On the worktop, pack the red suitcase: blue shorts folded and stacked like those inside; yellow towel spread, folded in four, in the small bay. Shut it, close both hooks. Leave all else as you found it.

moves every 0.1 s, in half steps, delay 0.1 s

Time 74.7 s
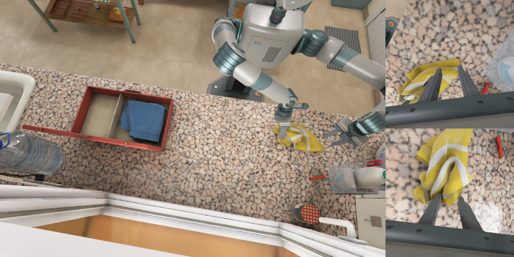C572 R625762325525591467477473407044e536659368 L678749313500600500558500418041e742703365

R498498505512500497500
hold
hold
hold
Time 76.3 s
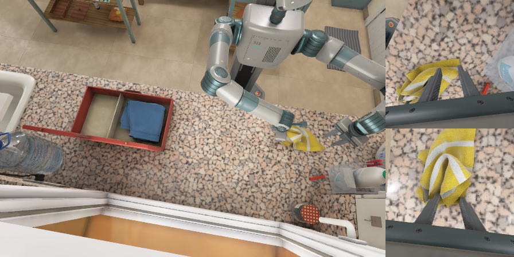C572 R625765325534594502476511403052e527680359 L678749313500600500557500418041e742703365

R498500501500500500490
hold
hold
R498500501498500501490
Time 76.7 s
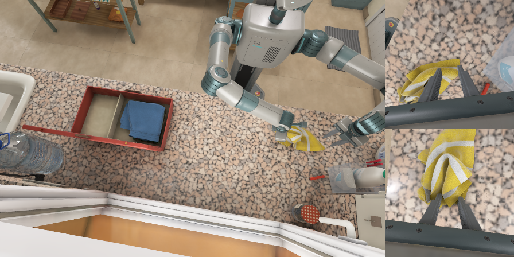C572 R625765325534594502476511403042e527680359 L678749313500600500557500418041e742703365

R499500503498500501490
hold
hold
hold
R496498502500500500490
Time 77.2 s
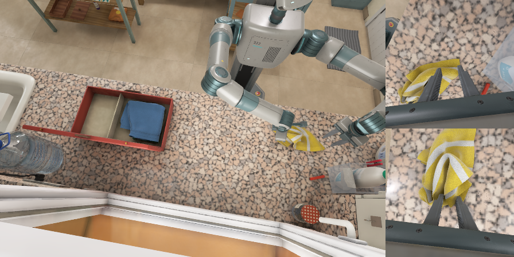C572 R625765325533594502476510403032e527680359 L678749313500600500557500418041e742703365

R496498502500500500490
hold
R499500503500500500504
R499500503500500500492
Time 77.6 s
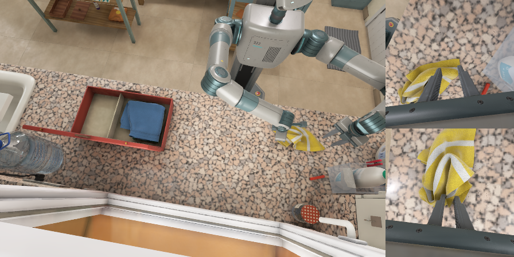C572 R625765325533594502476510403026e527680359 L678749313500600500557500418041e742703365

R499500503500500500490
hold
hold
R499500503500500500492
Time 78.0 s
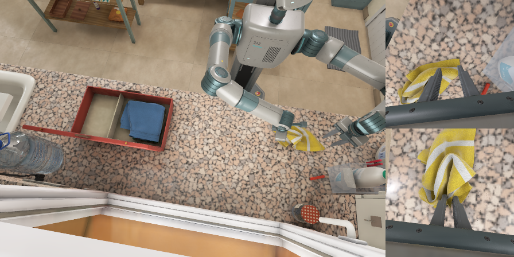C572 R625765325533594502476511403017e527680359 L678749313500600500557500418041e742703365

hold
hold
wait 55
R498484501496500500500e500488504
R496466502492500497500e494472511
